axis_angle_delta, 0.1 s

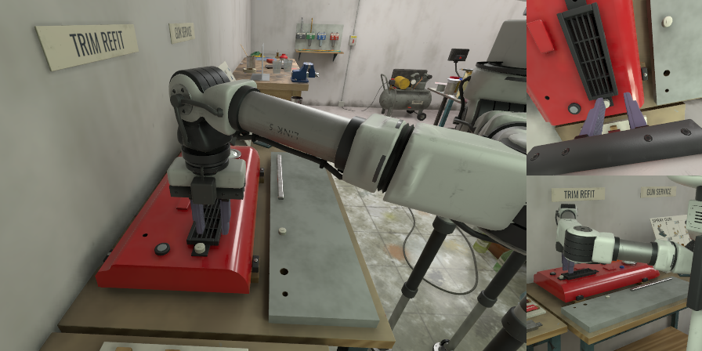R 751 173 966, 0 1 -100, -100 -6 0, 32. Base. Camera 643 512 1275, 6 -86 -51, -100 -8 3

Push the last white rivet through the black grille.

position: -4.1 -3.5 0.2; rotation: -0.28 0.96 0.02 0.1; gripper: 3.3
base: 0.0 0.0 0.0
